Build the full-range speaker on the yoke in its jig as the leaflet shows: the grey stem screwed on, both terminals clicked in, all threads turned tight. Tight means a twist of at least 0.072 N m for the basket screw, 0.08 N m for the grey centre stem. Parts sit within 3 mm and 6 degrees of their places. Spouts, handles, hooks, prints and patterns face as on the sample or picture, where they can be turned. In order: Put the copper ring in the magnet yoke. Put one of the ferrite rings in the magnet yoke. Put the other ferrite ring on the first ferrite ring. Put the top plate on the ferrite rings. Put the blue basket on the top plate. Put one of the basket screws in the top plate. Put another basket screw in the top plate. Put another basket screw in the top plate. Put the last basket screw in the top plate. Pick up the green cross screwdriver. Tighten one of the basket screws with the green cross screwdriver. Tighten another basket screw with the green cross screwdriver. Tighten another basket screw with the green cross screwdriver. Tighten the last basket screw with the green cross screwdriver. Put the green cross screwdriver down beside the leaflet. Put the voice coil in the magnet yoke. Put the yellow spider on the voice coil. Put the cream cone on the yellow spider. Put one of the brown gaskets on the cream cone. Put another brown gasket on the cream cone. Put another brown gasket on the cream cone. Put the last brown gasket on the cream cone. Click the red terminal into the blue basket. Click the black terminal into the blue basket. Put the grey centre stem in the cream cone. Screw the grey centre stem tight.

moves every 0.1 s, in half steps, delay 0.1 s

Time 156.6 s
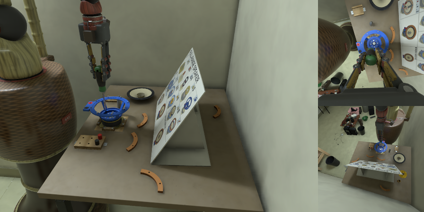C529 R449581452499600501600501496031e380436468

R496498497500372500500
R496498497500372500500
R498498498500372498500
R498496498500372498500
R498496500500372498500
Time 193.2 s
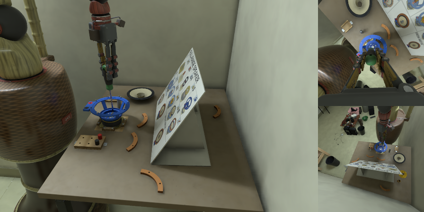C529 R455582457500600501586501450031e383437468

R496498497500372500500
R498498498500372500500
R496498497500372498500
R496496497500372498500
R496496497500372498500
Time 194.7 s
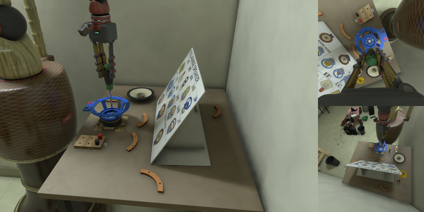C529 R455582456499600501405499531031e384437468

R498496500500372498500
R498496500500372498500
R498498500500372498500
R500500500500380498500
R498504500500420500500
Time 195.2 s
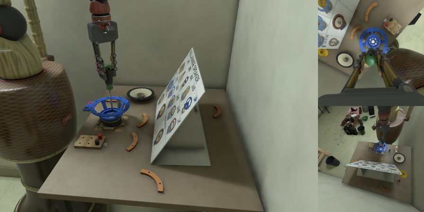C529 R455582457499600501430500428031e384437468

R496506499
R496504499500494500500
hold
hold
R496502497500550500500
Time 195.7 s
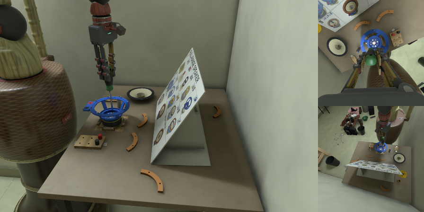C529 R455583457499600501450500413031e385437468

R496502497500600500500
R496500497500628500500
R496500497500630500500
R496500497500630500500
R496500497500630500500
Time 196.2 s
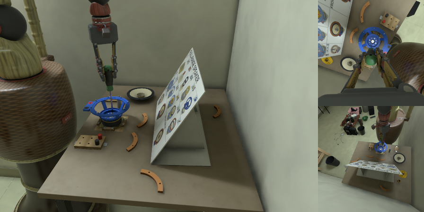C529 R455583456499600501401499483031e385438468

R496500499500630500500
R496500499500630500500
R496500499500630500500
R496500499500630500500
R496500499500630500500
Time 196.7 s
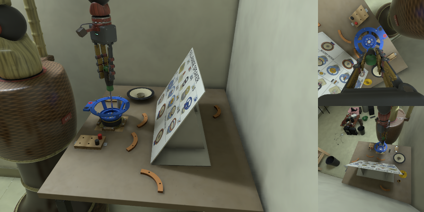C529 R455583456499600500442499582031e385437468

R496500499500630500500
R496500499500630500500
R496500499500630500500
R496500501500630500500
R496500501500630500500
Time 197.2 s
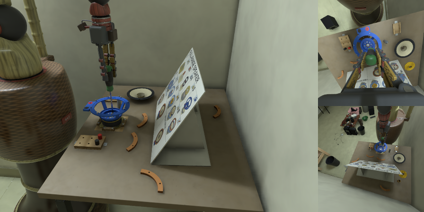C529 R454583457499600501549500587031e385437468

R498500502500628500500
R498500500500628500500
R498500500500630500500
R498500500500630500500
R498500500500630500500
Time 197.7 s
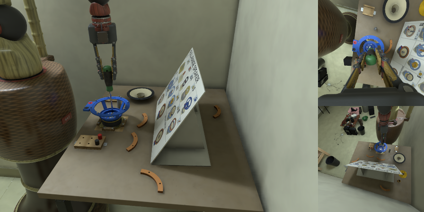C529 R455583457499600501600501494031e385437468

R498500498500622500500
R498492498500580500500
R498486500500526500500
R496486499498458500500
R494492499500406498500
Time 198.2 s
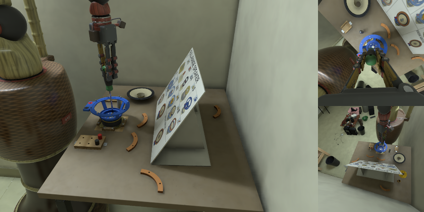C529 R455582457499600501576501435031e384437468

R496496499500378498500
R496496497500372498500
R496498497500372500500
R496498497500372500500
R496498497500372500500
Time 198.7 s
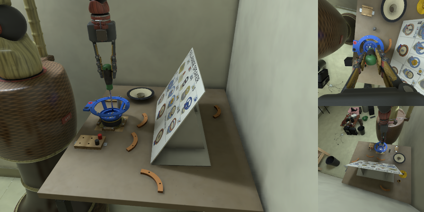C529 R454582457499600501594500535031e384437468

R496496497500372498500
R496496497500372498500
R498496498500372498500
R499498496500372498500
R499498496500372498500
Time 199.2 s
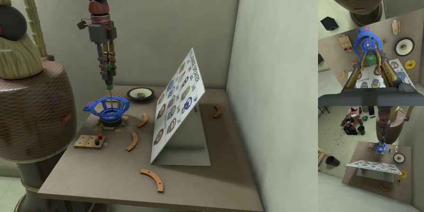C529 R454582457499600501509499600031e383437468

R498498498498372498500
R498496500498372498500
R498496500500370500500
R498496498500372500500
R500496498500372498500
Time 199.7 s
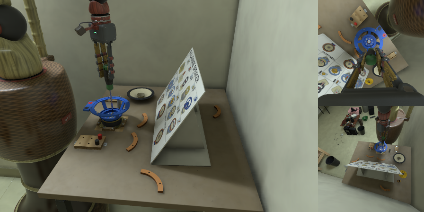C529 R454582456499600501414499551031e384437468

R500498500500372498500
R498496500500372498500
R498498500500372498500
R498498500500372498500
R498500500500380498500
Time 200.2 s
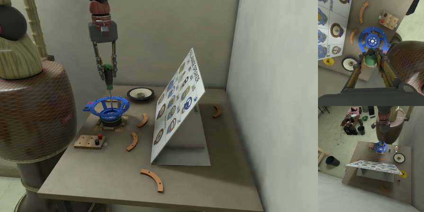C529 R455582457499600501416500445031e384437468

R498502500500420498500
R498506500
R496504499500494500500
hold
hold
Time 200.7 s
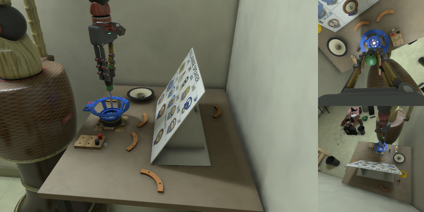C529 R455583457499600501450500413031e385438468

R496502497500550500500
R496502497500602500500
R496500497500628500500
R496500497500630500500
R496500497500630500500
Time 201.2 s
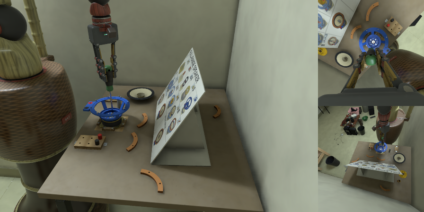C529 R455583456499600501408500462031e385438468

R496500497500630500500
R496500499500630500500
R496500499500630500500
R496500499500630500500
R496500499502630500500
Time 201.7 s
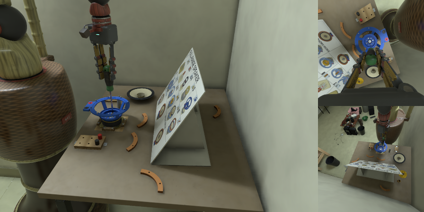C529 R455583456499600500426499567031e385438468

R496500499500630500500
R496500499500630500500
R496500501500630500500
R496500501500630498500
R496500501500630500500
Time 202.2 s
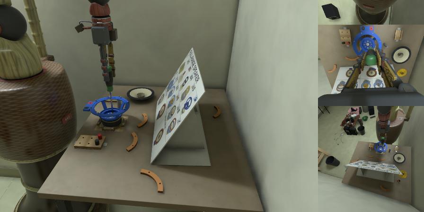C529 R454583457499600501528500596031e385437468

R498500500500630500500
R498500500500630500500
R498500500500630500500
R498500500500630500500
R498500500500630500500
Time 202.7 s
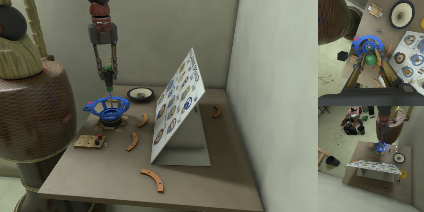C529 R454583457499600501599501516031e385437468

R498500500500630500500
R498500500500622500500
R498492500500580500500
R498486498500526500500
R498484500500456500500
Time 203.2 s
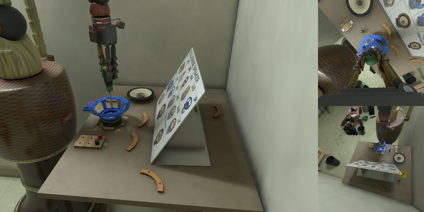C529 R455583457499600501574501433031e384437468

R496490499500404500500
R494496499500378498500
R496498497500374498500
R496498497500372498500
R496498497500372500500
